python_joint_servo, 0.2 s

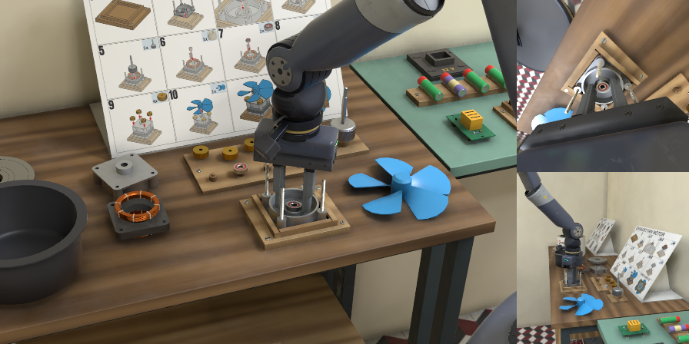R joints 6 41 91 0 48 60, 502 -48 36, 0 0 -100, 92 40 0, 28. Torso joints 460. Base. Camera -61 797 772, 49 -66 -56, -80 -60 1
arm.servo_j([0.111, 0.721, 1.593, 0.006, 0.831, 1.043])
arm.gripper.move(0.028)
torso.move(0.460)
base.move(0.000, 0.000, 0.000)

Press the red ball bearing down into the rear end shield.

arm.servo_j([0.109, 0.709, 1.596, 0.007, 0.839, 1.045])
arm.gripper.move(0.035)
